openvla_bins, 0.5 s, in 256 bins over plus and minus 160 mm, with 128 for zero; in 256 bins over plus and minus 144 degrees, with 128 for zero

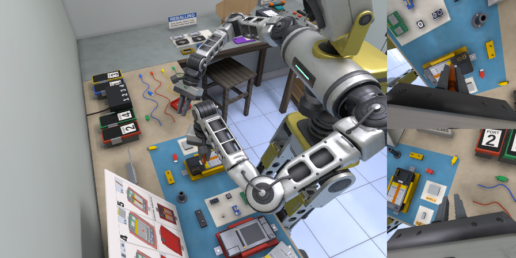R -49 -69 1065, -29 89 35, -77 -44 46, 14. L 40 96 911, 3 71 71, -96 -18 22, 14. Base. Camera 1615, -3 -70 -71

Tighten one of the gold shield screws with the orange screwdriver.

128 128 128 128 128 128 33 128 129 130 128 128 128 0 128 128 128
